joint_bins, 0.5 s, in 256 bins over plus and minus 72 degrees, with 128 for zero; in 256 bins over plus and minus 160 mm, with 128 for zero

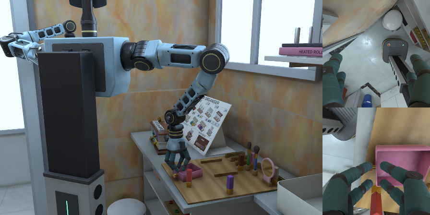R joints 50 97 -126 135 -156 48 -74, 119 -357 60, -5 -8 -100, 79 -62 1, 12, tips 18 -14 131, 19 14 131, -19 14 131, -19 -14 131. L joints 147 82 -122 122 110 -107 131, 353 335 451, 0 0 -100, 0 -100 0, 112, tips 19 66 131, 19 -66 131, -19 -66 131, -19 66 131. Torso joints 860. Base. Camera -952 -696 568, 91 35 -21, 36 -93 -1

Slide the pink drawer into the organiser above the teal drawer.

127 123 127 124 126 126 132 29 128 128 128 128 128 128 128 128 128 128 128 128 128 128 128 128 128 128 128 255 128 128 128 128 128 128 128 128 128 128 128 128 128 128 128 128
